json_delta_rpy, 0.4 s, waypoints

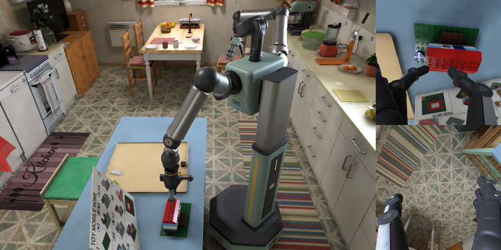R 528 -391 395, 0 0 -100, 0 100 0, 126, tips 0 -75 145, 23 74 147, 0 74 147, -23 74 147. L -57 684 139, 0 0 -100, -69 72 0, 33, tips 0 26 145, 23 -101 131, 0 -25 146, -23 -97 134. Base. Camera -769 1164 1112, 64 -52 -56, -65 -76 -3

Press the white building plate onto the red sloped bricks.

{"right": {"position": {"x": -0.2, "y": 1.6, "z": 0.0}, "rotation": {"roll": -0.1, "pitch": 0.0, "yaw": 0.0}}, "left": {"position": {"x": 62.8, "y": -7.3, "z": -7.1}, "rotation": {"roll": -0.3, "pitch": -0.1, "yaw": -3.5}, "grip": 0.27, "thumb": {"thumb_x": 0.0, "thumb_y": 1.6, "thumb_z": 0.1}, "index": {"index_x": 0.0, "index_y": -1.7, "index_z": -1.5}, "middle": {"middle_x": 0.0, "middle_y": -1.3, "middle_z": 0.2}, "ring": {"ring_x": 0.0, "ring_y": -5.8, "ring_z": -4.7}}, "base": {"forward": -0.1, "left": -0.1, "turn_left": 0.0}}
